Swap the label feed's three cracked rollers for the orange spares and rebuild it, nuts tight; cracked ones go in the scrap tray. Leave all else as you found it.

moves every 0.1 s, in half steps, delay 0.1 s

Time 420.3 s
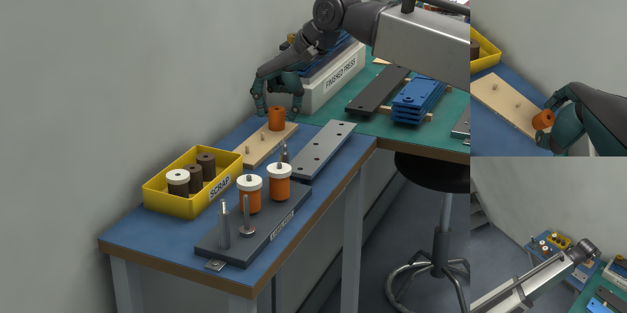C526 R514627556500600500413500549037t515521622i523573623m506573622r492531578l482532570e558581529

Rt500510500i500495500m500491500
Rt500505500i500495500m500496500
Rt500503500i500496500m500497500
Rt501508498i500495499m500496499r500500498l501500499
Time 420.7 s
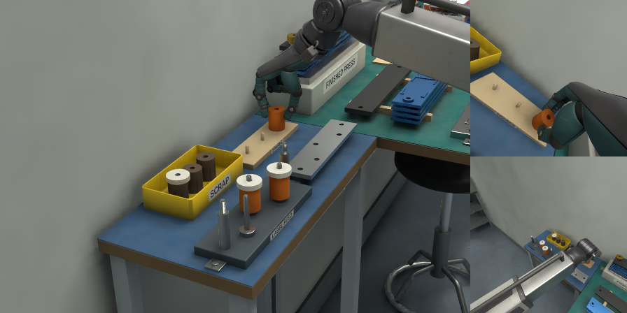C526 R514627556500600500413500549026t515526622i524568623m506568623r492531578l482532570e558581529

Rt502518494i499491498m500491497r500499496l501499496
Rt503524490i498487496m500489495l502499496
Rt503524490m500489495r500499496l502499496
R500490503t504525490i498484496m499487495r500499496l502500496
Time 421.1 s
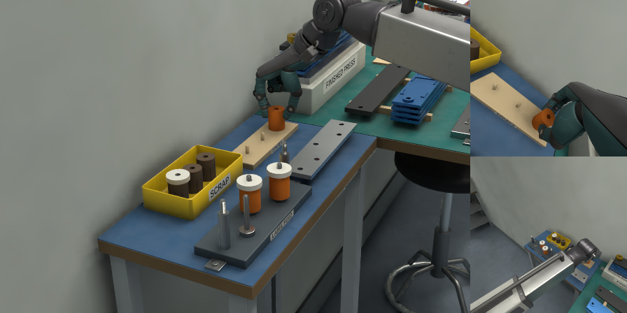C526 R514627556500600500413500549023t515529621i524567623m506566622r492530575l483531566e558581529

R500474503t504525490m499486495r500499496l501499496
R500464497t504526489i498483496r500499496l501499496
R498462489r500499496l500499496
R493464468t503525490i498485496m500488495r500499496
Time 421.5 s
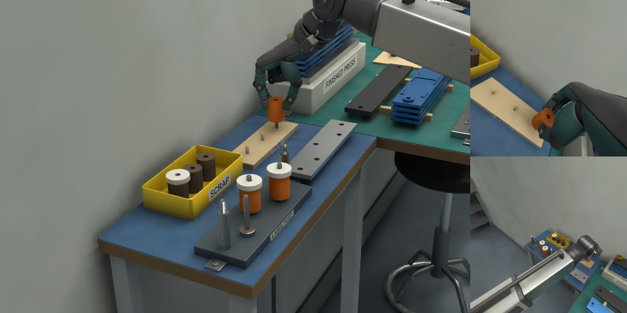C526 R514621555500600500413500549022t515529621i524567623m506565622r492529570l484530560e558576528

R491464439t503523491m500489496r500499496
R486466416t503521492i498487496m500490496r500499496l500501498
R483472403i497487497m500491497r500500496
R483478400
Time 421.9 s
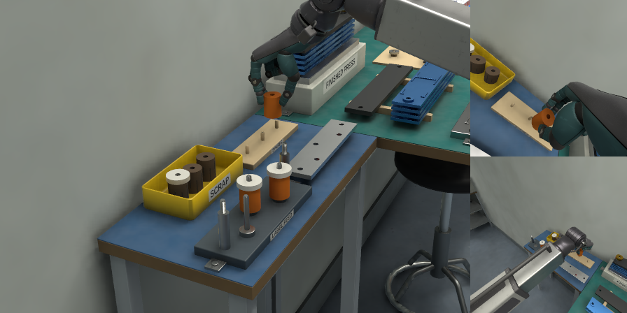C526 R511613537500600500413500549022t515529621i524567623m506565622r492528566l483531557e556570513

R485482399
R483484400t503519493i498487497r500501498
R482484398t503518494i498488497
R483484400t502517495m500491497r500501498
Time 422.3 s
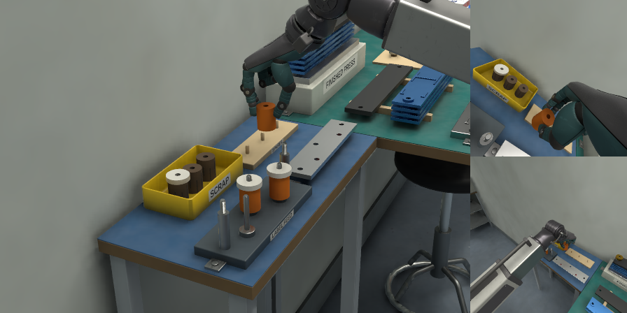C526 R507609511500600500413500549023t515528621i524567623m506565622r492529565l483531557e554567493

R483482400t502516495m500492497
R483482400i499490498
R483484400t502518494m500493497
R484484401t502519493i499489497
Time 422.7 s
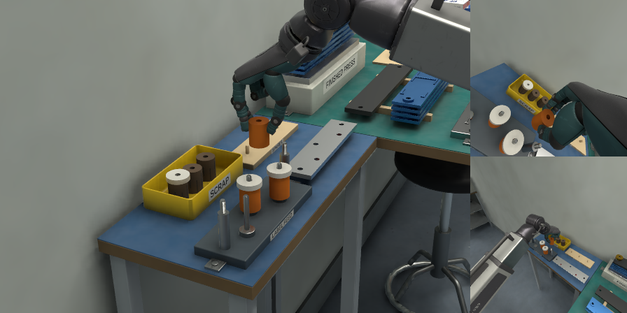C526 R504606491500600500413500549023t515528622i524566623m506565622r492529564l483531557e552564473

R483484400
R484490404
R484500410t503523492i497487497m499490496
R487510428t504526490i497485496m499488495
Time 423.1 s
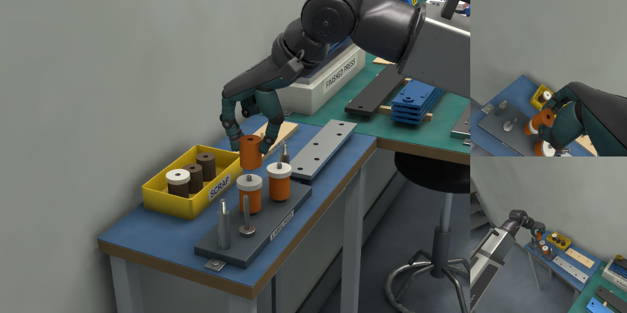C526 R500604469500600500413500549022t515528621i524566623m506565622r492529564l483531557e549562455

R494520457t504526489i497484496
R498522483t504525490
R499514496i498484496
R499506501t503523491i498485496
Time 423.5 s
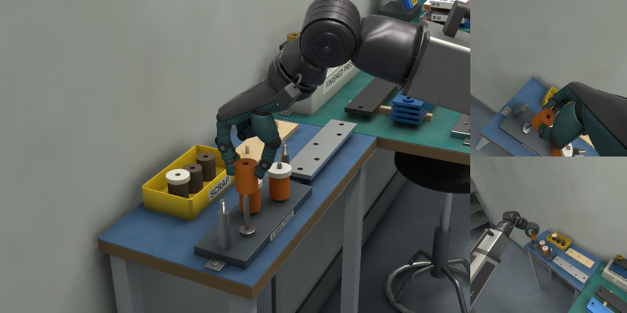C526 R499608463500600500413500549022t515529621i524567623m506565622r492529564l483531557e549566450

R500504503t503522491m500490496
Rt502520493i498487497m500491497
Rt502519493
Ri498488497m500492497
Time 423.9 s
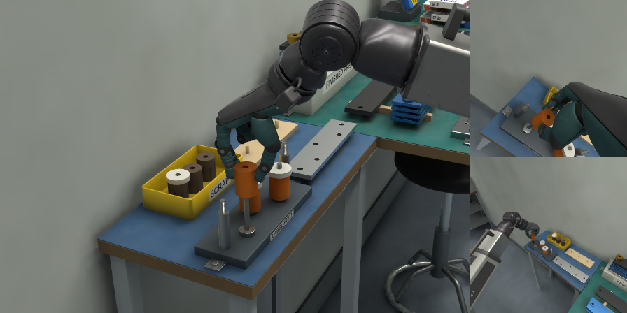C526 R499609463500600500413500549022t515528621i524567623m506565622r492529564l483531557e549566450

Rt502518494
Rt502517494i499489497
hold
Rt502518494i498488498
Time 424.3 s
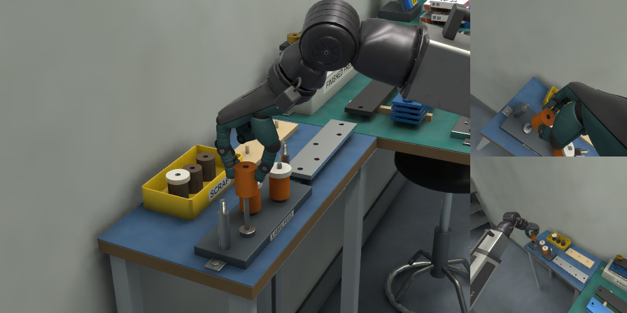C526 R499609463500600500413500549022t515528621i524567623m506565622r492529564l483531557e549566450

R500502503t503522492i498486497m500490496
R500504506t503524490i498485496m500489495
R500508508t503522492i498486496m500490496
R500510508t503520493i498487497m500491497
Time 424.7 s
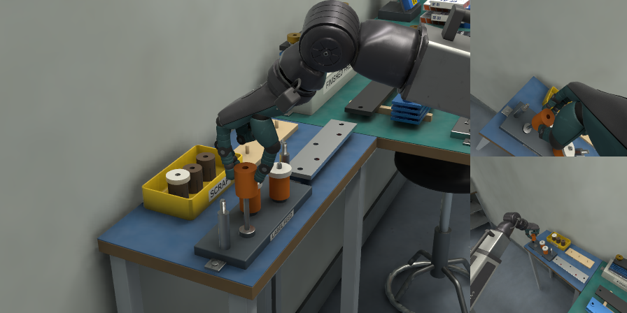C526 R499610463500600500413500549022t515528621i524566623m506565622r492529564l483531557e549567450

R500510506
R500508503
R500506500t502518494i498488497m500492497
Rt502517494i498489497m500493497
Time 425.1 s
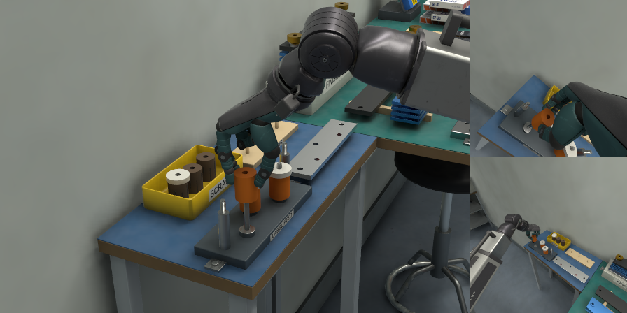C526 R499612464500600500413500549022t515528622i524566623m506565622r492529564l483531557e549569451

Rt502515495i498490497
Ri498490498m500494498
Rt503519494i498488497m500492497
R501512501t503524491i498485496m500489496
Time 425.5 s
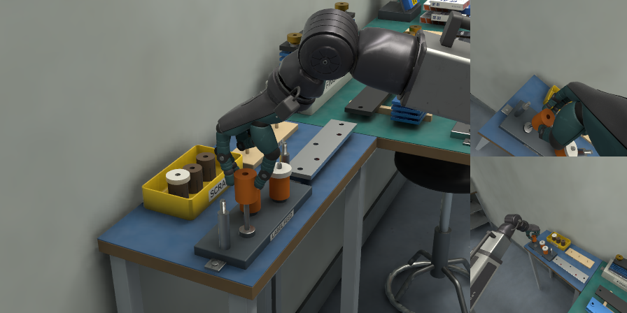C526 R499612464500600500413500549023t515528621i524567623m506565622r492529564l483531557e549569450

R501534501t503523491
R501548501
R501550501t504522492i497486497m500490496
R501538501
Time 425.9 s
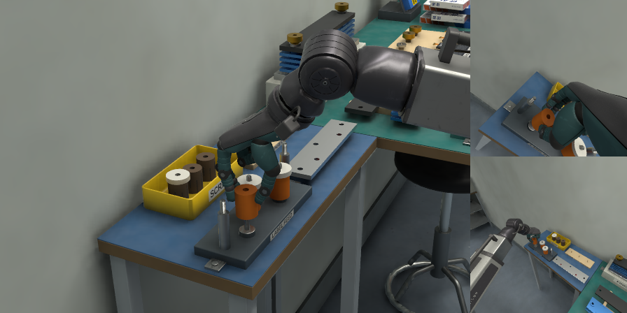C526 R499621464500600500413500549022t514529621i524566623m506565622r492529564l483531557e549576450

hold
R501504501t504519493i498487496m499491496
Rt503517494i498488497m499492497
Rt503515495i498489497m500493497
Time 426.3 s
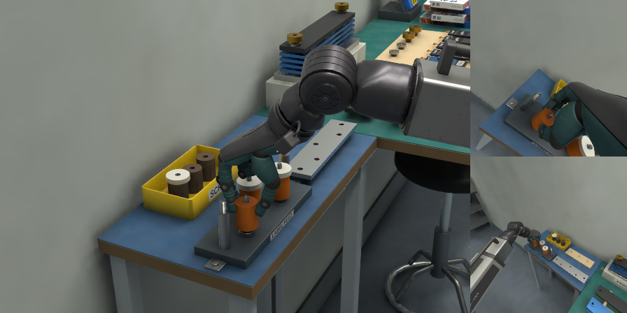C526 R499623464500600500413500549022t515528621i524567623m506565622r492529564l483531557e549578450

R501502501t501508498i499494499m500496499
R501506501t499500500i500499500m501500500r500500501
R501508501t500499500i501500500r500499500
Ri500501500m500501500r500500499
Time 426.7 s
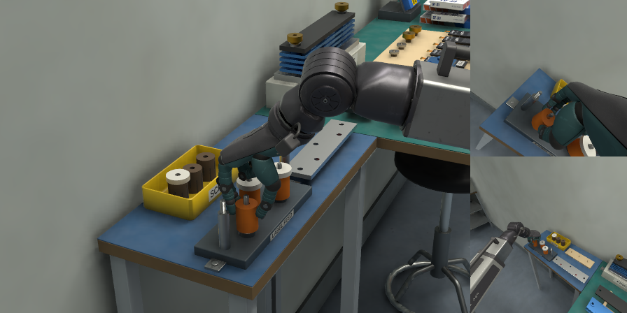C526 R499624464500600500413500549025t514527622i524568623m506567623r493529565l483531557e549579450

Rt501499500r500500499
Ri499501500m500501500
R500490503t500495500i499505500m500504500r500500501
R500472503t500492500i500508500m500509500r499501505l500500502
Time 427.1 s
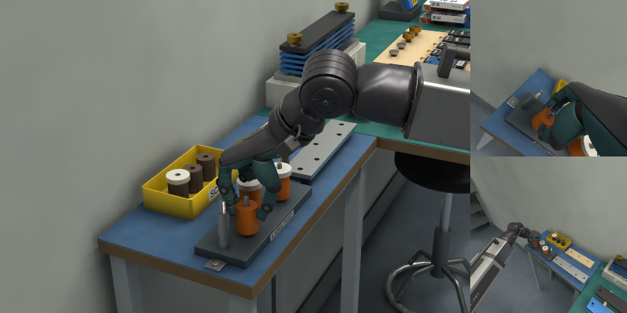C526 R499624464500600500413500549030t515525622i523571623m506569623r493529565l483531557e549579450

R500464503t500490500i500509500m500511500r499501505l499500509
R498466504i500507500l499500506
R491468511r500501503l500501509
R482472524i500501500r500501503l500501506
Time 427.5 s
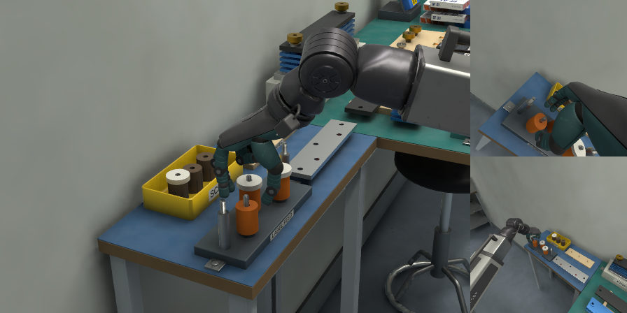C526 R498616464500600500413500549049t514516622i523580623m506580623r492530571l482531564e548572451

R467480541r500501503l500501506
R450496558r499501503l500501502
R438508572r499501503l501501502
R435514577l501501502
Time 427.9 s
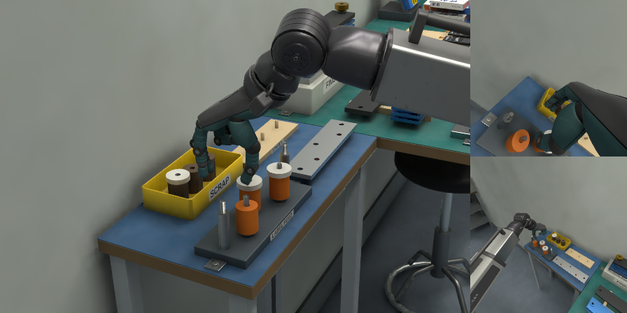C526 R488614476500600499413501549050t514515622i523580623m506580623r491531576l481532569e537570461

R436514576
R438516574r500500501
R448518559
R467520541501500501500
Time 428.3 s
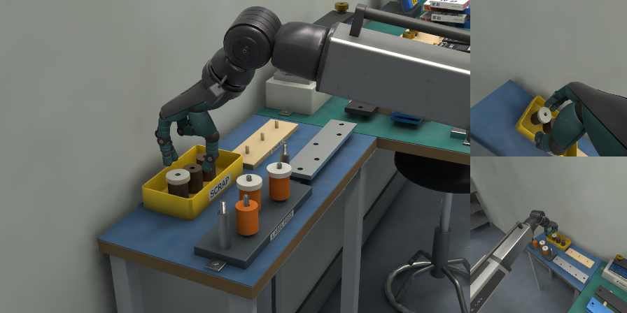C526 R473618492501600499413501549050t514515622i523580623m506580623r491532578l482532570e524573475

R485518522
R495512510
R500506503
R501504501
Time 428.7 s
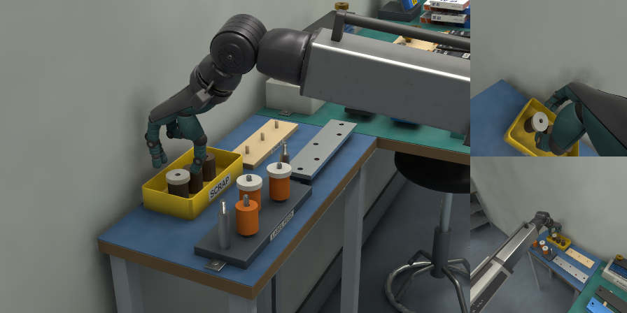C526 R472621494500600500413500549050t514515622i523580623m506580623r491532578l482532570e522575477

hold
hold
hold
R500510503
R500520503
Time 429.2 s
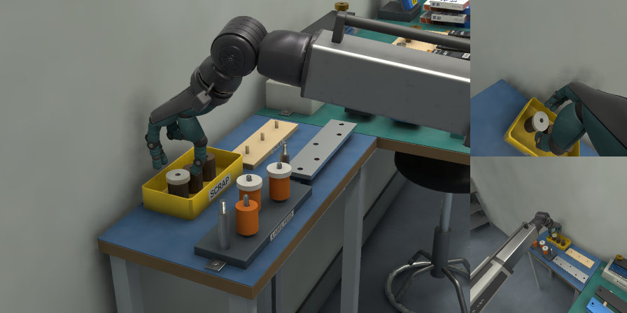C526 R472621494500600500413500549050t514515622i523580623m506580623r491532578l482532570e522577477

R501520501
R501514501
R500508503
R500504503
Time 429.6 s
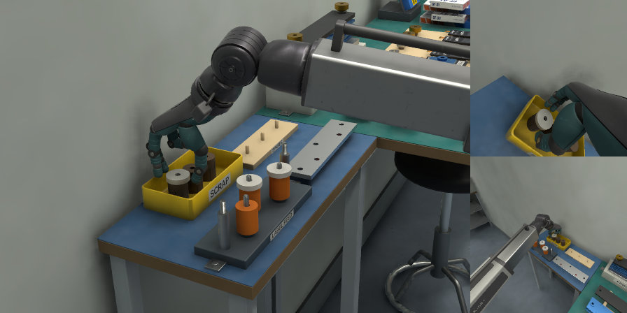C526 R472625494500600500413500549050t514515622i523580623m506580623r491532578l482532570e522580477

R501502501
R501502501
hold
hold
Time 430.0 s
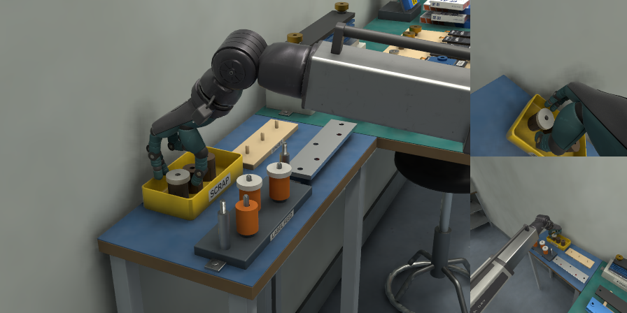C526 R472626494500600500413500549050t514515622i523580623m506580623r491532578l482532570e522580477

hold
Rt501503500i500501500m500496500
Rt501506500i500497500m500493500
Rt500509500i500494500
Rt500508500i500492500m500495500
Ri500493500m500495500
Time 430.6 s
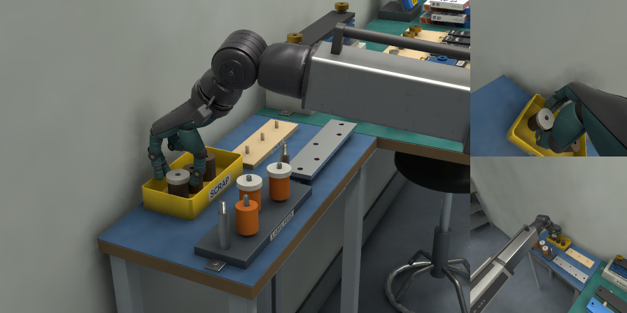C526 R472626494500600500413500549038t515522622i523576623m506574623r491532578l482532570e522580477

Rt500502500i500494500
Rt500504499i500494499m500497499r500499500
Rt502519494i499488498m500491497r500499496l501500497
R501488501t503529489i498484496m499487495l502499496
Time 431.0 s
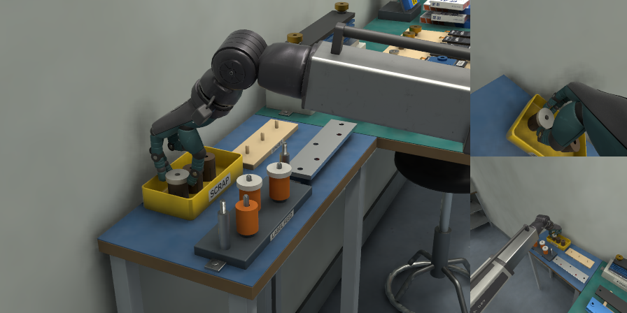C526 R472626494500600500413500549032t515524622i524570623m506570623r491532578l482532570e522580477

R501464501t503525491i498487497m499489496r500499496
R506450495t502517495i499489498m500491497r500499496l502500496
R517448483t502514496i499491498m500492498r500499496l501499496
R533456462t502513497i499491499m500493499r500499496l501499496
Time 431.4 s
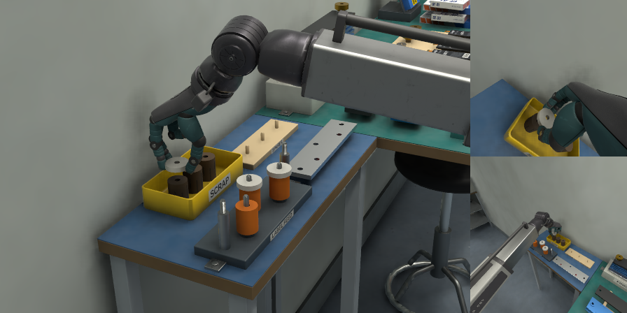C526 R473618493500600500413500549029t515525622i524570623m506570623r492530573l483531565e523572475

R553474442t501511497i499493499m500494499r500499496l501500496
R563484430r500499496l501500496
R568488423t501510497i499494499m500496498r500499496
R568492423t501508498i499495499r500499496l501500497
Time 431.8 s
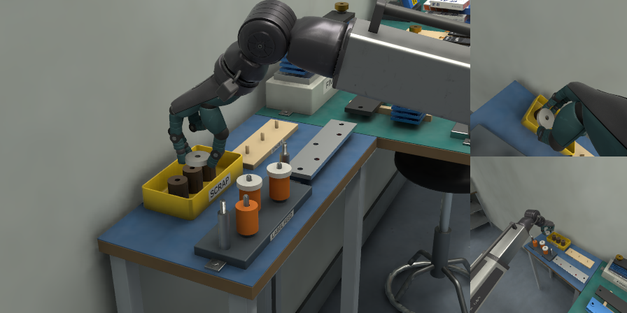C526 R485612479500600500413499549030t515524622i524569623m506570623r492529568l483530560e537569462

R566494427t501506499i499496499m500497499r500500496l500501499
R554502441t501510498i499495499l500501501
R532514464t502514496i499492499m500494498l500500501
R515518481t502516496r500500498l501500500
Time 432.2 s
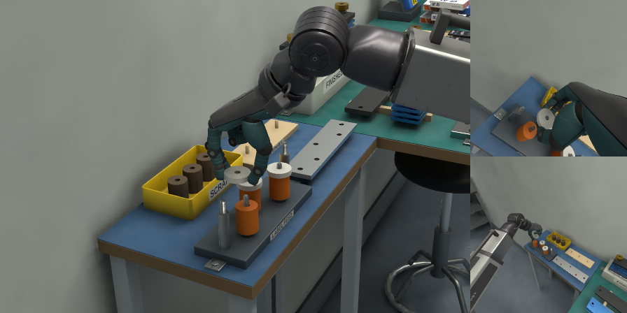C526 R498612464499600500413499549031t515524622i524570623m506570623r492529565l483531558e548570450

R504514496t501512497i499493499m500495499
R501508501t501510498r500500498
R500504503t501508498i499494499m500496499
R500502503t501507498i499495499
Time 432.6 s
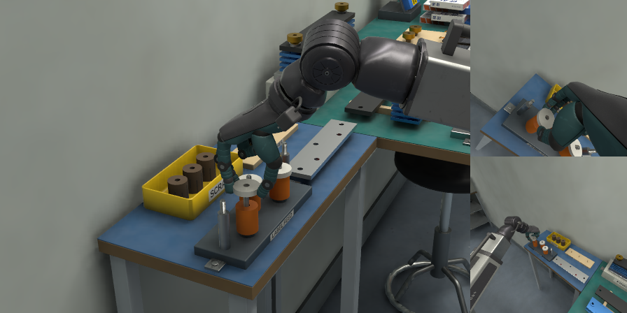C526 R499615463500600500413500549030t515524622i524569623m506570623r492529565l483531557e549572450

Rt501506498m500497499r499501499l501500502
Ri499496499m500498499r499501500
Rt501510498i499495499m500497499l501500503
Rt502514497i499493499m500495499r500500499l501500501
Rt502518495i499491499m500493498r500500498
